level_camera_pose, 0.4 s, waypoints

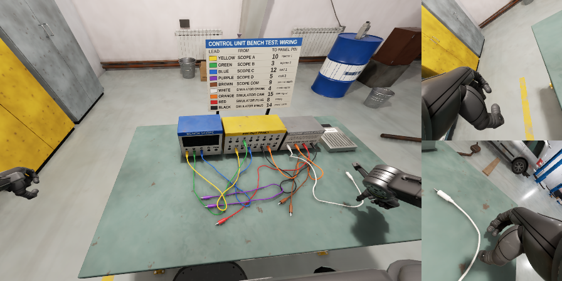R 579 548 224, 0 100 4, 100 0 0, 35, tips 13 15 104, 20 63 105, 5 63 105, -8 34 55, -18 32 50. L -516 416 204, 4 100 3, 57 0 -82, 14, tips 14 -21 91, 14 -58 91, 5 -36 62, -9 -34 56, -18 -33 50. Base. Head -5 46. Camera 604, 0 72 69, 100 0 0
R645637306500600504600500500035t500500500i500500500m500500500r500500500l500500500 L371604301504600503557500418014t500500500i500500500m500500500r500500500l500500500 B500500500 E500500

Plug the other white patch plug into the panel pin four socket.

R645637306500600504600500500040t500493502i499508502m500491494 E501500
